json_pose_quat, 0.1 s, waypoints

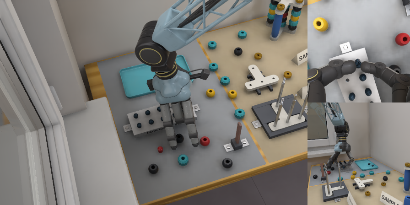R 617 309 806, -6 -23 -97, -97 25 0, 7, tips 0 -17 158, 30 109 168, 0 14 161, -30 110 168. Base. Camera -47 462 1715, 62 -6 -78, -19 -98 -8
{"arm": {"position": [0.617, 0.309, 0.806], "rotation": [0.096, 0.607, -0.785, 0.074], "gripper": 0.007, "thumb": [0.000, -0.017, 0.158], "index": [0.030, 0.109, 0.168], "middle": [0.000, 0.014, 0.161], "ring": [-0.030, 0.110, 0.168]}, "base": [0.000, 0.000, 0.000]}

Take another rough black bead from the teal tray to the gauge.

{"arm": {"position": [0.617, 0.308, 0.808], "rotation": [0.096, 0.608, -0.785, 0.073], "gripper": 0.000, "thumb": [0.000, -0.014, 0.156], "index": [0.030, 0.108, 0.169], "middle": [0.000, 0.009, 0.158], "ring": [-0.030, 0.109, 0.168]}}
